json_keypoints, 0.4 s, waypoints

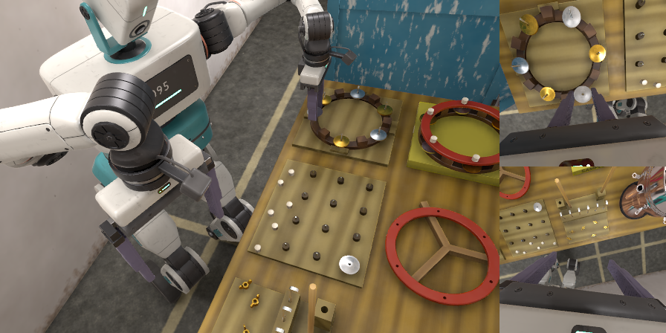R 470 -200 318, 0 0 -100, 0 -100 0, 128. L 291 367 73, 1 0 -100, 37 -93 0, 43. Base. Camera 782 -298 820, -50 41 -76, 72 69 -11
{"right": {"points": [470.1, -200.1, 438.1, 470.2, -126.0, 318.1, 470.0, -274.0, 318.0]}, "left": {"points": [289.9, 366.7, 193.1, 302.0, 337.6, 73.1, 279.0, 395.8, 73.0]}, "base": [0.0, 0.0, 0.000]}

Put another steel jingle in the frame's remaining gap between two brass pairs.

{"left": {"points": [291.3, 367.2, 176.8, 302.3, 339.4, 56.9, 280.1, 394.6, 56.8]}}
